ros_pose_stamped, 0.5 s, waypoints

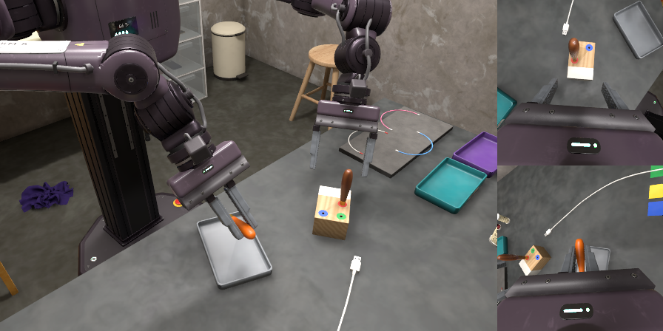R 601 -169 108, 62 10 -78, -21 -93 -29, 16. L 616 87 82, 23 -45 -86, -88 -47 1, 86. Camera 890 -474 551, -53 58 -61, 74 67 0
right_pose: {position: {x: 0.6015, y: -0.1693, z: 0.1084}, orientation: {x: -0.931, y: 0.151, z: -0.317, w: 0.106}}
right_gripper: {position: 0.0163}
left_pose: {position: {x: 0.6158, y: 0.0866, z: 0.0821}, orientation: {x: 0.828, y: -0.497, z: 0.222, w: 0.136}}
left_gripper: {position: 0.0864}

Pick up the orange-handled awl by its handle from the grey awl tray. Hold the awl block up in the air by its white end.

right_pose: {position: {x: 0.6013, y: -0.1694, z: 0.1085}, orientation: {x: -0.930, y: 0.151, z: -0.317, w: 0.106}}
right_gripper: {position: 0.0000}
left_pose: {position: {x: 0.6300, y: 0.0612, z: 0.0314}, orientation: {x: 0.828, y: -0.498, z: 0.223, w: 0.132}}
